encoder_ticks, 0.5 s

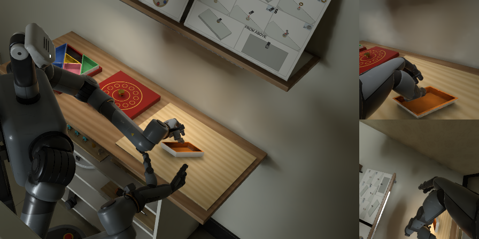R joints -30 18 54 140 -77 62 -113, 354 -317 406, 53 84 13, 82 -48 -31, 96, tips 17 -13 122, 29 106 123, 6 107 125, -18 107 121. L joints 46 22 -68 89 2 -98 151, 622 29 71, 54 -18 -82, -34 -94 -2, 20, tips 17 -28 124, 25 -65 124, 6 -65 125, -13 -41 66. Torso joints 660. Base. Camera -78 -1035 1399, 39 61 -69, 89 -44 12
1710,2248,2661,3640,1172,2752,757,96,17,-13,122,29,106,123,6,107,125,-18,107,121,2567,2294,1271,3062,2070,929,3770,20,17,-28,124,25,-65,124,6,-65,125,-13,-41,66,660,0,0,2048

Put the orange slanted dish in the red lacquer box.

1710,2247,2660,3640,1172,2752,756,96,17,-13,122,29,106,124,6,107,125,-18,107,121,2571,2304,1277,3076,2097,935,3762,21,17,-28,124,25,-65,124,6,-65,125,-13,-41,66,661,0,0,2048
